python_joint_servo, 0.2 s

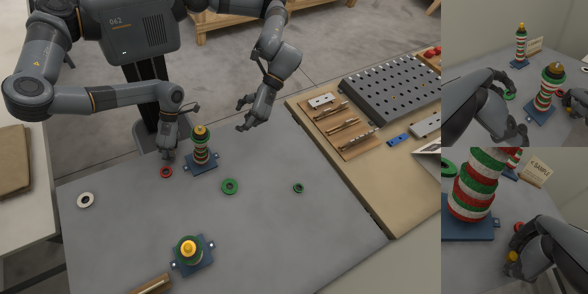R joints 82 42 -101 127 50 -97 146, 457 -45 818, 0 0 -100, 79 -62 0, 28, tips 17 24 123, 26 69 125, 6 69 125, -13 40 66. L joints 36 79 -26 117 105 -58 29, 533 174 993, -29 -49 -82, -91 40 9, 39, tips 17 -8 116, 27 -84 117, 6 -43 75, -13 -40 66. Torso joints 589. Camera 873 -102 1555, -42 27 -87, 45 89 6
right.servo_j([1.431, 0.737, -1.758, 2.216, 0.869, -1.695, 2.549])
right.gripper.move(0.028)
right.move_thumb(0.017, 0.024, 0.123)
right.move_index(0.026, 0.069, 0.125)
right.move_middle(0.006, 0.069, 0.125)
right.move_ring(-0.013, 0.040, 0.066)
left.servo_j([0.626, 1.377, -0.453, 2.050, 1.839, -1.014, 0.511])
left.gripper.move(0.039)
left.move_thumb(0.017, -0.008, 0.116)
left.move_index(0.027, -0.084, 0.117)
left.move_middle(0.006, -0.043, 0.075)
left.move_ring(-0.013, -0.040, 0.066)
torso.move(0.589)

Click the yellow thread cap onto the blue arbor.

right.servo_j([1.426, 0.733, -1.762, 2.211, 0.862, -1.692, 2.552])
right.gripper.move(0.020)
right.move_thumb(0.017, 0.028, 0.123)
right.move_index(0.026, 0.064, 0.125)
right.move_middle(0.006, 0.064, 0.125)
left.gripper.move(0.038)
left.move_ring(-0.013, -0.040, 0.067)
